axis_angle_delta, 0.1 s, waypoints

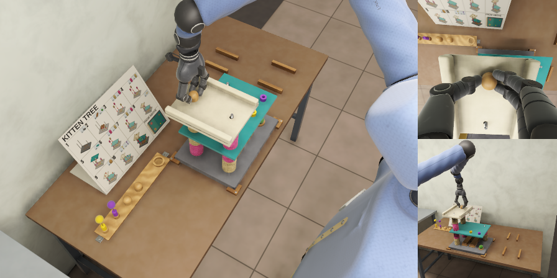R 781 -199 380, 0 0 -100, 15 -99 0, 21, tips 0 -22 175, 15 20 177, -15 24 178. Base. Camera 112 474 1501, 37 -42 -83, -76 -65 -1

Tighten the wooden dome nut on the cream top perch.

position: 0.1 0.0 0.1; rotation: -0.02 -0.01 -1.00 25.0; gripper: 0.6; thumb: 0.0 1.4 -0.5; index: 0.0 -0.9 -0.3; middle: 0.0 -1.5 -0.4
base: 0.0 0.0 0.0
